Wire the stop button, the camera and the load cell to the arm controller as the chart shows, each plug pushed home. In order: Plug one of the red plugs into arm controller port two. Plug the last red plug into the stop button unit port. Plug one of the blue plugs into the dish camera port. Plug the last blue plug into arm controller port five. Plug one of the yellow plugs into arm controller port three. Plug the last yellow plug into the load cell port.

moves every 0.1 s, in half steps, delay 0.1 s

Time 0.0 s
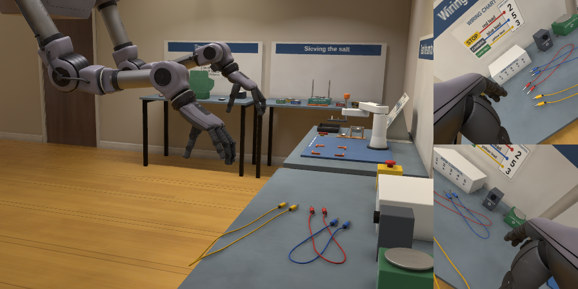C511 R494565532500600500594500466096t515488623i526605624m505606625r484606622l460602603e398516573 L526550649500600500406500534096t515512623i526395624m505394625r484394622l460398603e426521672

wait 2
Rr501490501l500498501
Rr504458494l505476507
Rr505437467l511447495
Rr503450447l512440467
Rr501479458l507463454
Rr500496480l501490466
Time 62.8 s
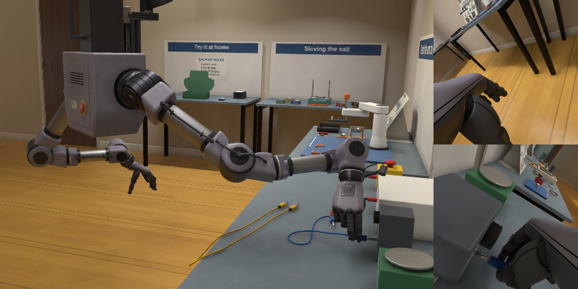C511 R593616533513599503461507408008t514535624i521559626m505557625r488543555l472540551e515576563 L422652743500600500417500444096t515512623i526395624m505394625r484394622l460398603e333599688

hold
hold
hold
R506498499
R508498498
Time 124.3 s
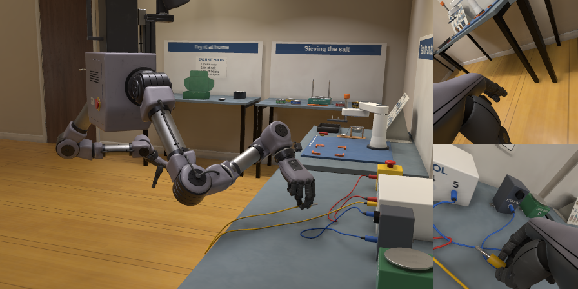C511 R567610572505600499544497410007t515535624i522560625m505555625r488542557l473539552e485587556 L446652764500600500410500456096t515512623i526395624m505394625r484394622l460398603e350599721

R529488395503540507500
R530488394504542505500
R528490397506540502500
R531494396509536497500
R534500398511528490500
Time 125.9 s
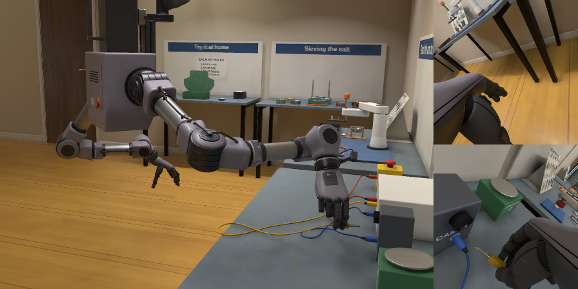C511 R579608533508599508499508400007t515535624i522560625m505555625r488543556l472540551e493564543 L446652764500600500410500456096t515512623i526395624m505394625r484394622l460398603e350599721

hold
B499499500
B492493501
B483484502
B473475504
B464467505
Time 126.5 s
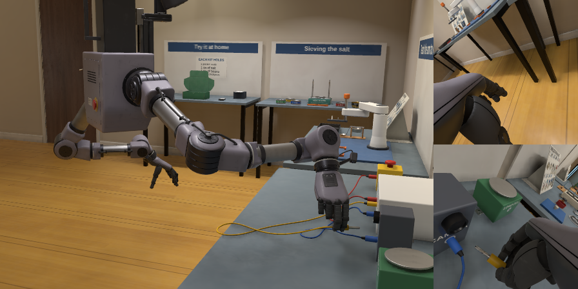C511 R577608526508599508500508400007t515535624i522560625m505555625r488543556l472540551e491564535 L443652756500600500410500456096t515512623i526395624m505394625r484394622l460398603e346599712

B459462505
B455458505
B454457506
B457460506
B461464505
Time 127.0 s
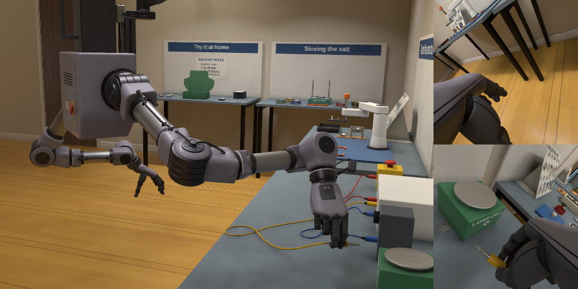C511 R568608498508599508502508400007t515535624i522560625m505555625r488543556l472540551e482564507 L429652725500600500411500454096t515512623i526395624m505394625r484394622l460398603e334599680

B469471504
B477479503
B487488502
hold
hold
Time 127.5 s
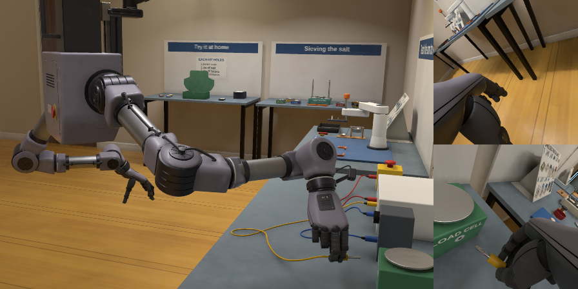C511 R564608485508599508503508400007t515535624i522560625m505555625r488543556l472540551e478564493 L423652711500600500412500453096t515512623i526395624m505394625r484394622l460398603e328599665

hold
hold
hold
hold
hold
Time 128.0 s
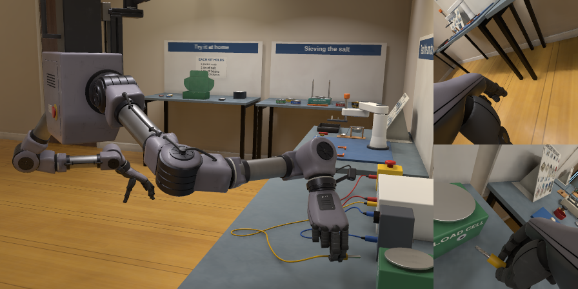C511 R565608486508599508503508400007t515535624i522560625m505555625r488543556l472540551e478564494 L423652712500600500412500453096t515512623i526395624m505394625r484394622l460398603e328599666

R506512502503512499500
R513526501503522499500
R518530505504526500500
R522530507506528499500
R524522504504526498500
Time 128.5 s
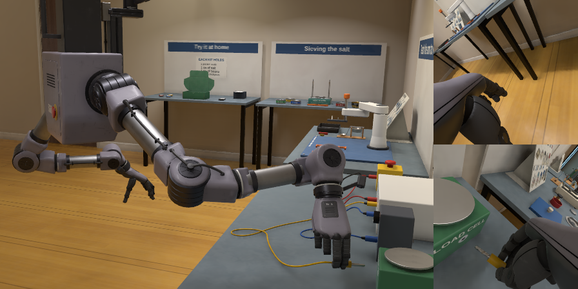C511 R569614487510599511484512402007t515535624i522560625m505555625r488543556l472540551e485575507 L423652712500600500412500453096t515512623i526395624m505394625r484394622l460398603e328599666

R526518500503524499500
R524510499502516501500
R520504499
R516500494498500499500
R514500493
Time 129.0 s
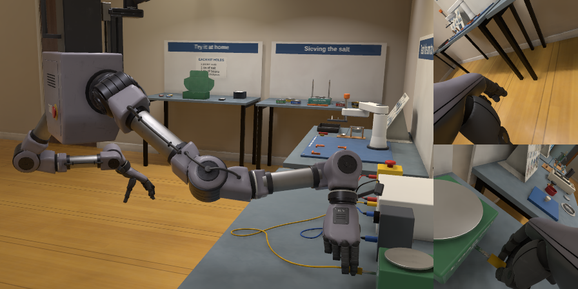C511 R574616486511599511473514405007t515535624i522560625m505555625r488543556l472540551e495575520 L423652712500600500412500453096t515512623i526395624m505394625r484394622l460398603e328599666

hold
hold
hold
hold
hold
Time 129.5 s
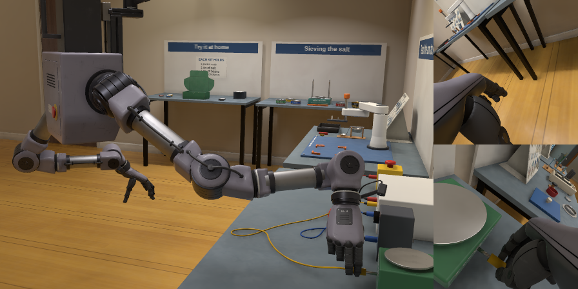C511 R575616486511599511473514405007t515535624i522560625m505555625r488543556l472540551e496575521 L423652712500600500412500453096t515512623i526395624m505394625r484394622l460398603e328599666

hold
R506500499
R509498497
R511498498
R511498498
R514498497499500497500
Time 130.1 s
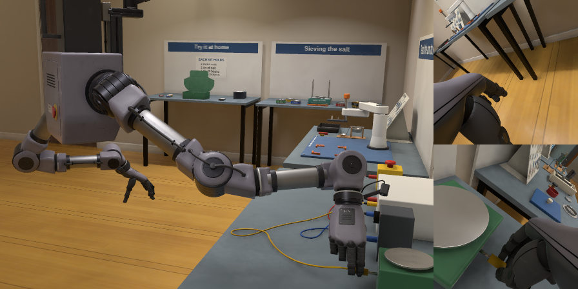C511 R577616485511599511473514405007t514535624i522560625m505555625r488543556l472540551e498573523 L423652712500600500412500453096t515512623i526395624m505394625r484394622l460398603e328599666

R516496498
R516494498
R516494498499498497500
R518494497
R519492496
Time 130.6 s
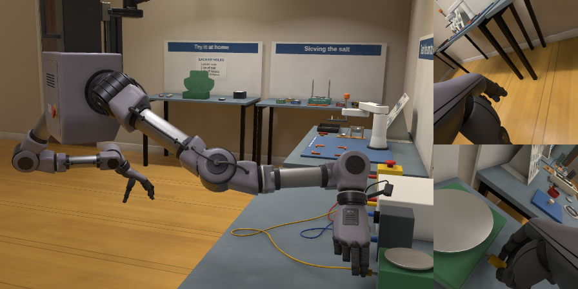C511 R579616485512599511474514405007t514535624i522560625m505555625r488543556l472540551e501571526 L422652712500600500412500453096t515512623i526395624m505394625r484394622l460398603e328599666

R523492494
R526492493
R525492495
R524492496
hold
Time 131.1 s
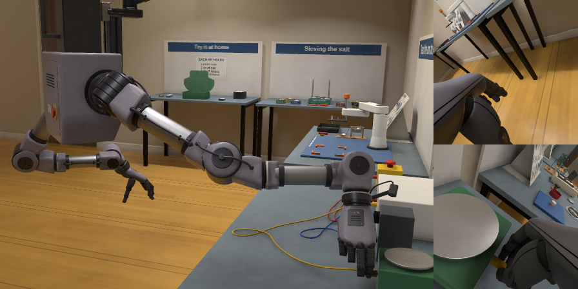C511 R582616484512599511473514405007t514535624i522560625m505555625r488543556l472540551e506566530 L422652712500600500412500453096t515512623i526395624m505394625r484394622l460398603e328599666

hold
hold
R510496499499500497500t503519494i499490497m500491496l500501500
R503500499500500500500t503510496i500496498m500498497r500499503l500499503
R500500500t502499499i500503499m500506499r500499505l501497505
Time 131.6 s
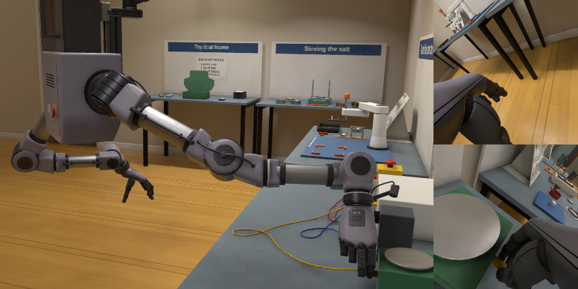C511 R582616484511599511473514405008t514535624i522560625m505555625r488542556l472540551e505567530 L422652712500600500412500453096t515512623i526395624m505394625r484394622l460398603e328599666

Rt501493500i501506500m500510500r500497507l501498506
R500498500t501492501i501506500m500510501r500498507l500499505
Rt500493501m500507501r500499505l500500504
Rt500498500i500501500m500502500
hold
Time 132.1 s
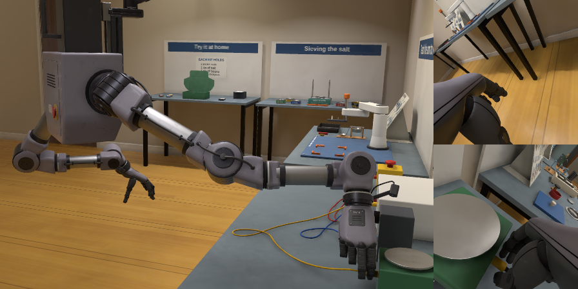C511 R582616484511599511473514405025t515527624i522567625m505567625r489540566l473537559e504568529 L423652712500600500412500453096t515512623i526395624m505394625r484394622l460398603e328599666

Rm500499500
R500500500
R496492500t500496500i500504500m500504500
R486478500t500492500i501508500m500508500
R475468503503500502500t500491500i501508500m500508500
R464464508507500504500
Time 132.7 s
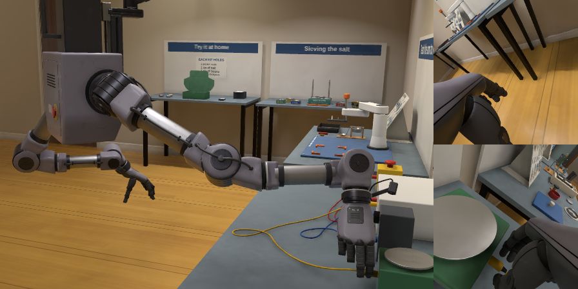C511 R580613484511599511473514405035t515522624i523572625m505572625r489540566l473537560e500571524 L423652712500600500412500453096t515512623i526395624m505394625r484394622l460398603e328599666

R458466513513498506500
R457470515516494508500
R461474513519492507500
R469478511518490505500
R472482510517490504500
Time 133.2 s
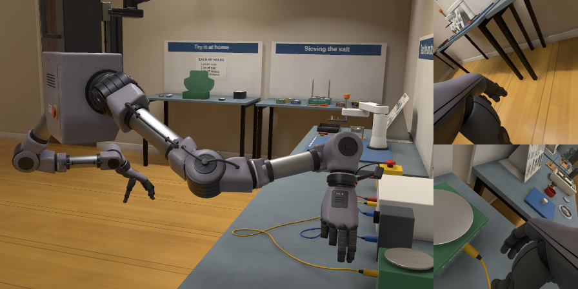C511 R569605488506597523477524406042t515518624i523575625m505575625r489540566l473537560e490569507 L423652712500600500412500453096t515512623i526395624m505394625r484394622l460398603e328599666

R471482512516492505500
R467482514516496508500
R467482514517500511500
R467482514517500511500
R464484515516498513500
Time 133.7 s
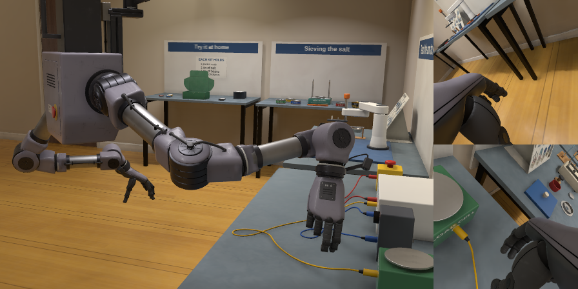C511 R560600492498593536479535409042t515518624i523575625m505575625r489540566l473537560e483556494 L423652712500600500412500453096t515512623i526395624m505394625r484394622l460398603e328599666

R472488510512498510500
R487492506
hold
hold
hold
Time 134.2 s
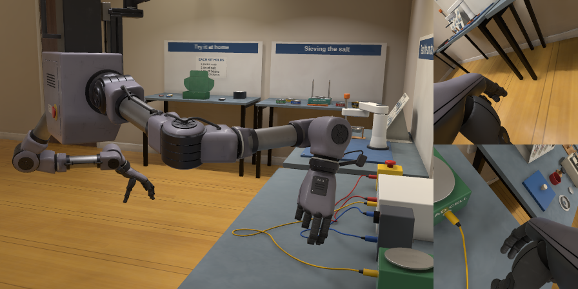C511 R555598495493590542478540411042t515518624i523575625m505575625r489540566l473537560e481548490 L423652712500600500412500453096t515512623i526395624m505394625r484394622l460398603e328599666

hold
hold
hold
hold
hold
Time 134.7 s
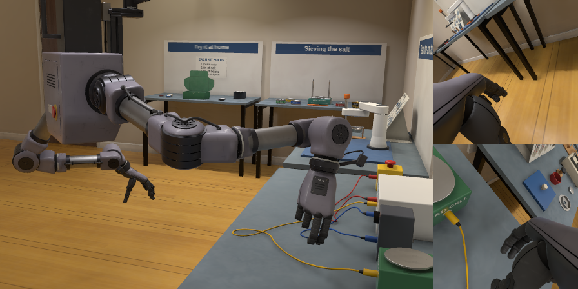C511 R555598495493590542478540411042t515518624i523575625m505575625r489540566l473537560e481548490 L423652712500600500412500453096t515512623i526395624m505394625r484394622l460398603e328599666

hold
hold
hold
hold
hold
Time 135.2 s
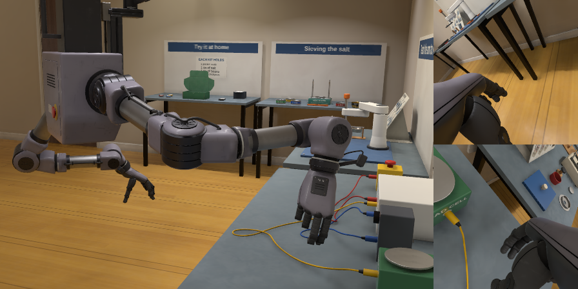C511 R555598495493590542478540411042t515518624i523575625m505575625r489540566l473537560e481548490 L423652712500600500412500453096t515512623i526395624m505394625r484394622l460398603e328599666

done
